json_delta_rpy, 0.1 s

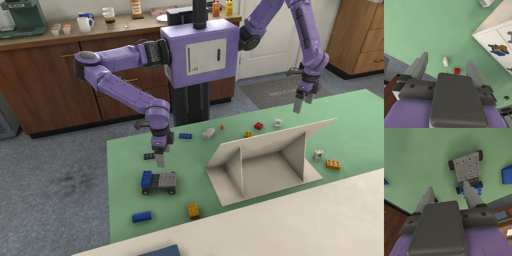R 457 -318 97, 1 0 -100, 88 -48 1, 73. L 449 320 162, 0 0 -100, 39 -92 0, 94. Base. Camera 1169 -444 787, -75 26 -62, 35 94 -3

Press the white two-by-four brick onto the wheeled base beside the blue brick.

{"right": {"position": {"x": -10.0, "y": 23.9, "z": -1.3}, "rotation": {"roll": 0.2, "pitch": -0.1, "yaw": -2.2}, "grip": 0.80}}
